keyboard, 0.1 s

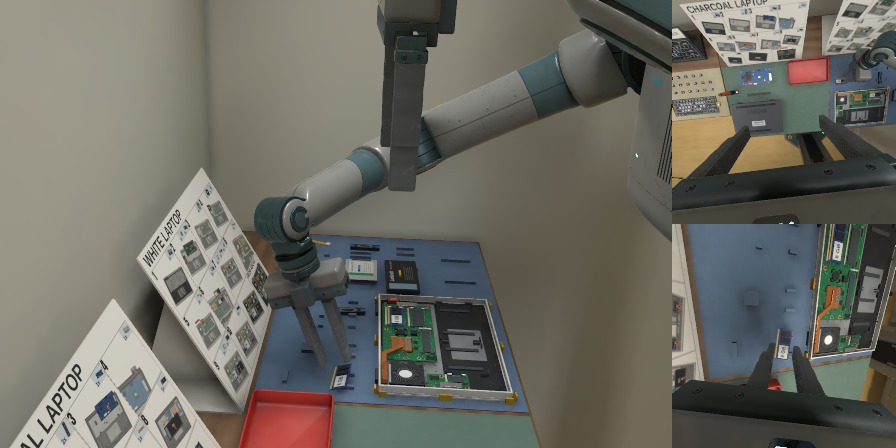R 17 687 1061, 34 94 -2, 93 -34 -16, 32. L 68 223 713, 0 100 0, 0 0 100, 128. Base. Camera 736, 1 39 92, 100 -3 0

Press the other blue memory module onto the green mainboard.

R> d2 f7 x4
